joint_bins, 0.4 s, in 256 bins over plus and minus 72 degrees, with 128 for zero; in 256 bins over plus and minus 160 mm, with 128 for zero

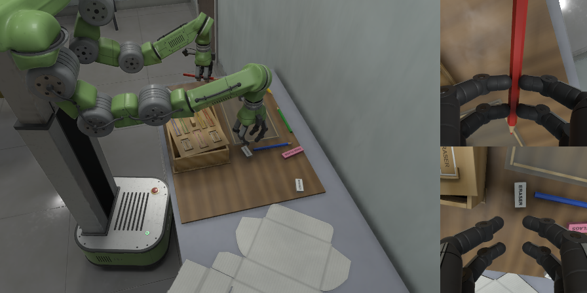R joints -10 23 59 26 126 141 109, 611 -103 136, -1 0 -100, 89 45 -1, 21, tips 18 -19 146, 18 19 146, -18 19 147, -18 -18 147. L joints 16 -30 82 62 115 153 -1, 431 300 85, 0 1 -100, 18 98 0, 6, tips 19 12 130, 18 -10 130, -18 -11 130, -18 11 130. Torso joints 677. Base. Camera 527 -892 964, -2 67 -74, 100 2 0

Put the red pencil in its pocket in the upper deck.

128 128 128 128 128 128 128 42 128 128 128 128 128 128 128 128 128 128 128 128 104 127 138 119 128 129 107 0 128 128 128 128 128 128 128 128 128 128 128 128 128 128 128 128
